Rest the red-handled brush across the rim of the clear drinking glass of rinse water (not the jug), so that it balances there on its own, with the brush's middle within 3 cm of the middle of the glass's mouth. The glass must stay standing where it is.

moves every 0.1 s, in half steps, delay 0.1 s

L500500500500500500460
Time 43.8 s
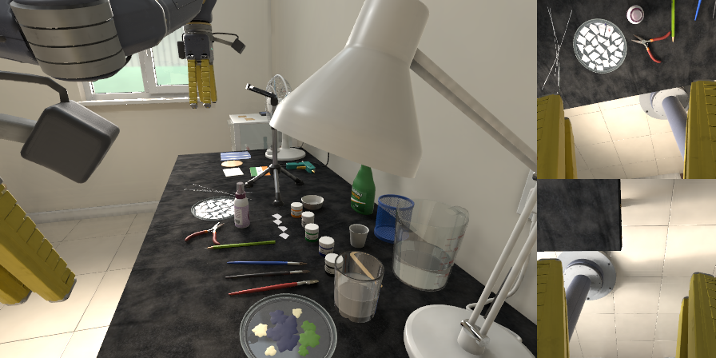C520 R455538274500600500507500400110e386455228 L459516429500600500507500400110e435485351

L506506492501500498460
L517516481502500496460e492506482
L530530465500498494500e484524472
L545542449500498489500e475554472
L554552438501498487460e466566466
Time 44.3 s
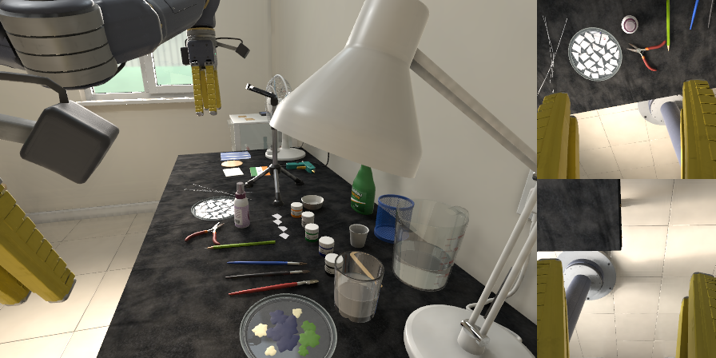C520 R455538274500600500507500400110e386455228 L463520424503600500508500400095e433488348

L558556433501498487460e462568467
L559556432501498487460e459580479
L561558432502496486460e456594492
L561560432502496486468
L560558430500498485500
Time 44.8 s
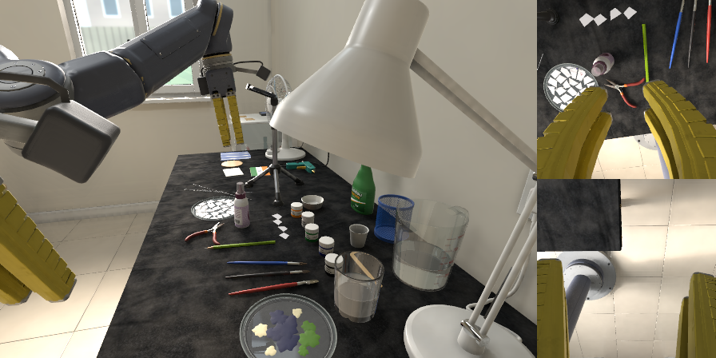C520 R455538274500600500507500400110e386455228 L479535406514599503511501401028e423508342

L560558430500498485500
L559558432500498485500
L559558432500498485500e462566528
L559558432500498485500e468548515
L560558430500498485500
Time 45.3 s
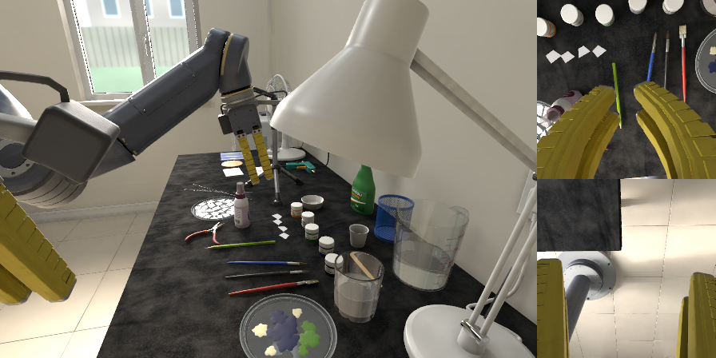C520 R455538274500600500507500400110e386455228 L495551387525597505513501401017e412530348

L559558432501498483500
L557560437500498485500
L551564441499498487500
L545568449499498487500
L537572459500498489500
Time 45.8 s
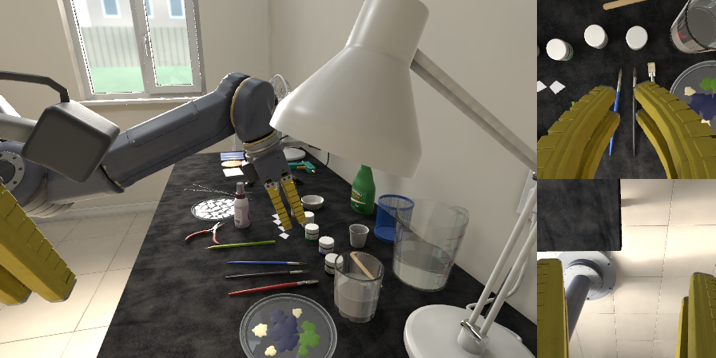C520 R455538274500600500507500400110e386455228 L510568370535594506516501401017e408534348

L529574467501500492500
L527574472500500494500
L522562479
L515544485500500496500
L508524492
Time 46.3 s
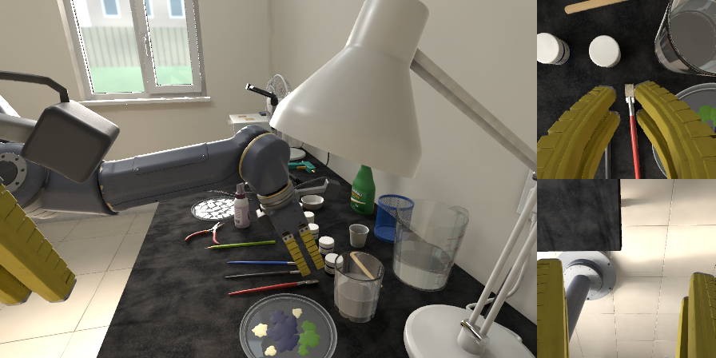C520 R455538274500600500507500400110e386455228 L517586362539592507517500401017e408535348

L503508497
hold
L502500501
hold
L506506502
L511516505
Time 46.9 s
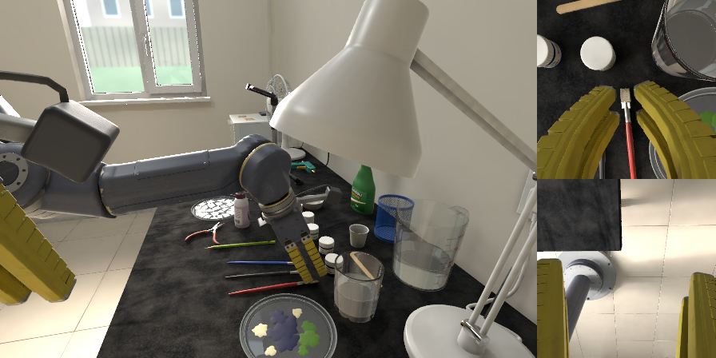C520 R455538274500600500507500400110e386455228 L517588362540591507516500401017e408535349

L513522505
L511522505
L507520503
L504518502e502506512
L501516498
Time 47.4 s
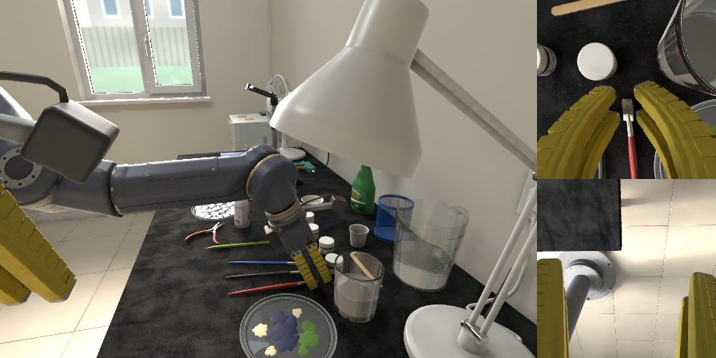C520 R455538274500600500507500400110e386455228 L520593363540592507517500401017e411534352

L500516500500498500482
L498514499
L498514499
L498516499
hold
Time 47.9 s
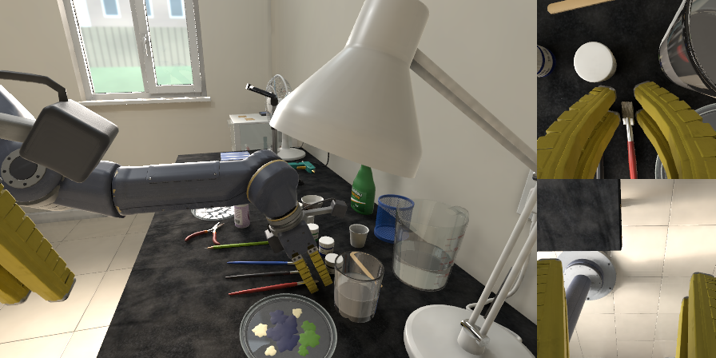C520 R455538274500600500507500400110e386455228 L520595363540591507517500401016e411534353

hold
hold
L497514501
L497516501
hold
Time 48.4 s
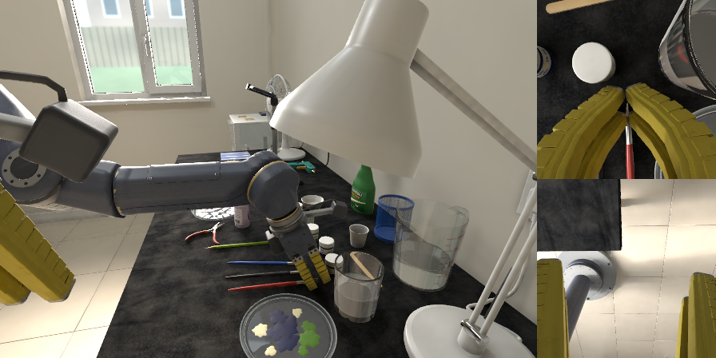C520 R455538274500600500507500400110e386455228 L521595363540591507517500401000e411534353

hold
L496512500
L496508500
L497504501
L497498501
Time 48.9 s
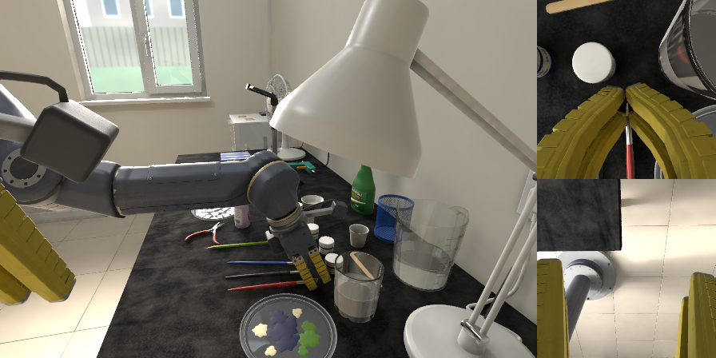C520 R455538274500600500507500400110e386455228 L520595363540591507517500401000e411534353

L497496501
hold
hold
L500498500
L500482500497498497500
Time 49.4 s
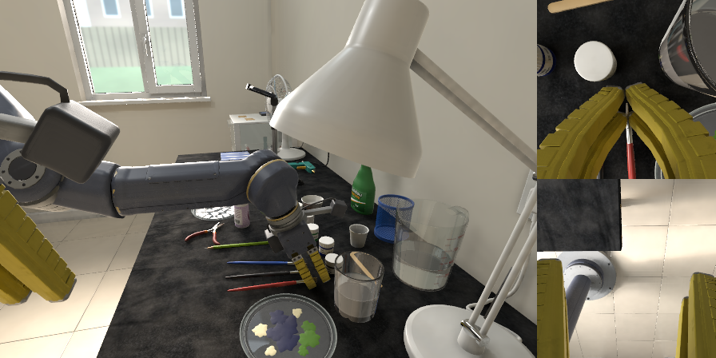C520 R455538274500600500507500400110e386455228 L520595363540591507517500402000e411534353

L501464498493494495500
L501440498490488494500
L503422499486484492500e496494479
L508422501482480490500e501490483
L517436501479478489500e506486485
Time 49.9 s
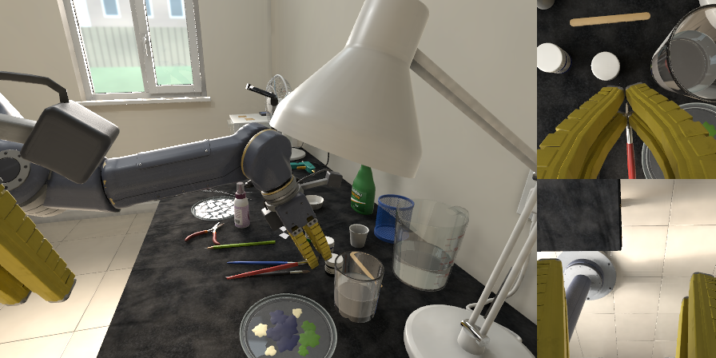C520 R455538274500600500507500400110e386455228 L520580363545589503526490404000e409534348

L524452499479476489500e509484489
L529464499479476487500
L530474500479478487500
L534478501478478486500e513468479
L535482504478476486500e521440455
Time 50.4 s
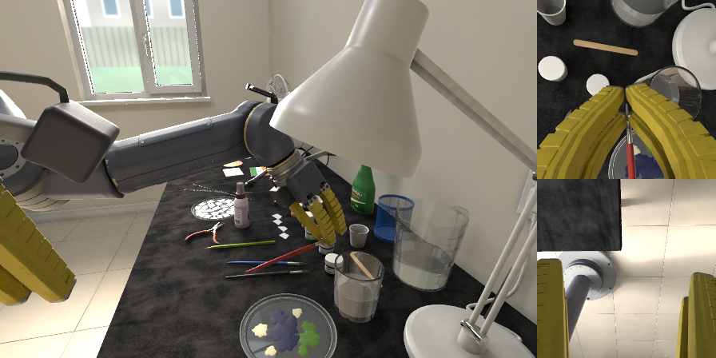C520 R455538274500600500507500400110e386455228 L528569363555584496543468416000e411530346

L535486499479476487500e527416442
L533490499481476488500e532404449
L533492499481476488500e534400465
L534490497481476488500e536402481
L535492495480476490500e536412496
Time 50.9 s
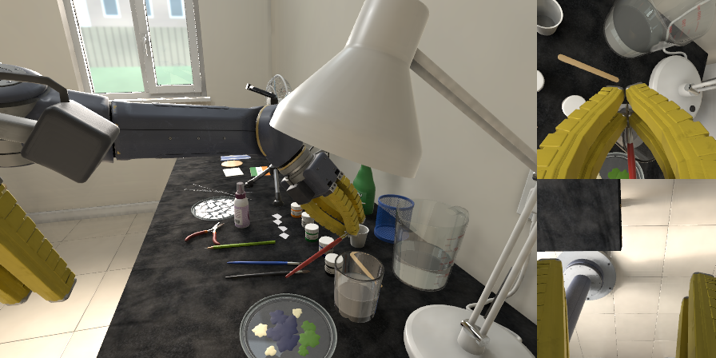C520 R455538274500600500507500400110e386455228 L537566363566575493554446436000e419509335

L534500497480478490500e536428513
L530508500482482490500e531448524
L524516499488486493500e523472527
L518520499492490494500e517490527
L508516501
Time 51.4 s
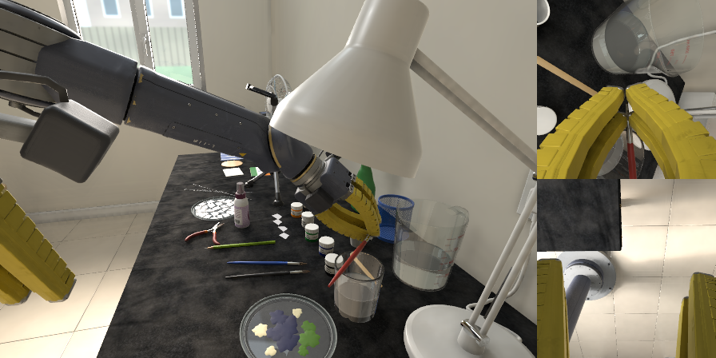C520 R455538274500600500507500400110e386455228 L545568363573568494558433454000e427493339

hold
L500500500
hold
hold
L499506502500498500500
L501512503e505498509
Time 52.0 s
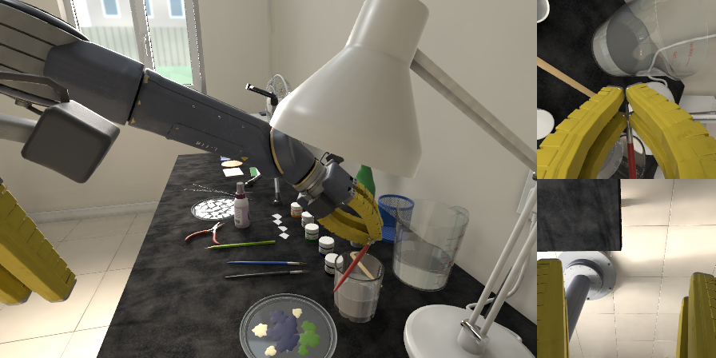C520 R455538274500600500507500400110e386455228 L546570363574567494558432456000e429493341

L501514503500498500500e506496511
L501510503e507494509
L500508500e505494509
L500506500e506494507
L500504500
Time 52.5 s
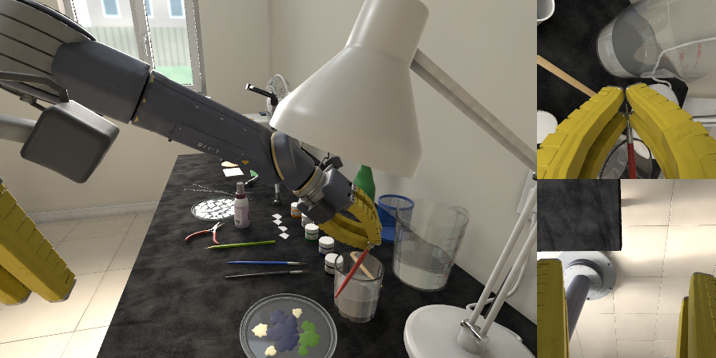C520 R455538274500600500507500400110e386455228 L546573363574567496559432457000e430492343

hold
hold
L500500500500500500518
hold
hold
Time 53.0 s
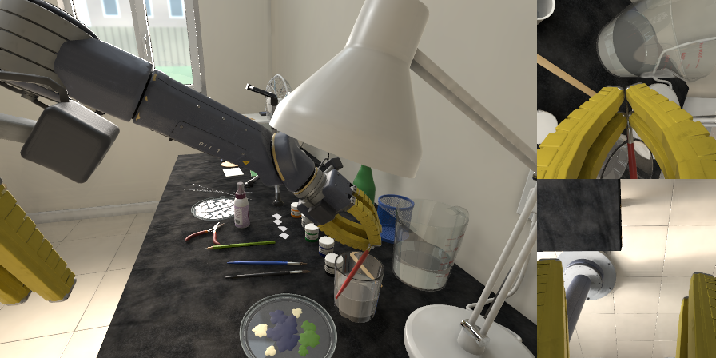C520 R455538274500600500507500400110e386455228 L546573363574567495559432457000e430492343

hold
hold
hold
hold
hold
